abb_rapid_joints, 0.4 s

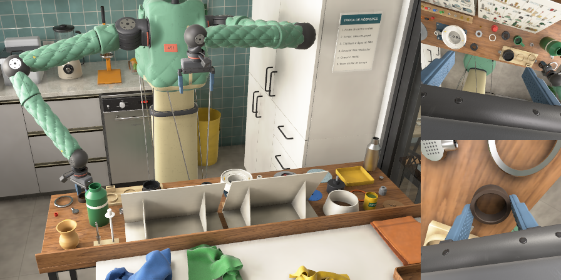R joints 61 77 -113 109 59 -46 97, 474 -535 820, 0 0 -100, -77 -64 0, 59. L joints 100 27 -85 106 -80 96 -100, 696 -29 1415, 0 0 -100, 0 -100 0, 110. Torso joints 933. Base. Camera 2303 -352 2081, -85 20 -48, 23 97 1
T_ROB_R: MoveAbsJ [60.8,76.5,-112.5,109.2,59.0,-45.9,97.2], vmax, fine, tool0;
T_ROB_R: g_MoveTo 58.5;
T_ROB_L: MoveAbsJ [99.5,27.3,-85.3,106.3,-79.7,96.1,-100.0], vmax, fine, tool0;
T_ROB_L: g_MoveTo 110.0;
Set_torso [933.4];
Set_base [0.0,0.0,0.0];

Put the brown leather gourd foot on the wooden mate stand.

T_ROB_R: MoveAbsJ [61.7,77.7,-111.7,111.4,59.3,-47.9,97.2], vmax, fine, tool0;
T_ROB_R: g_MoveTo 48.5;
